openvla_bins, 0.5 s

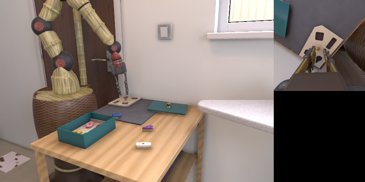R -85 3 1340, 17 95 27, -98 20 -5, 29. Camera 436, -3 -96 -27

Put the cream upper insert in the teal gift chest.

137 153 139 126 108 146 15
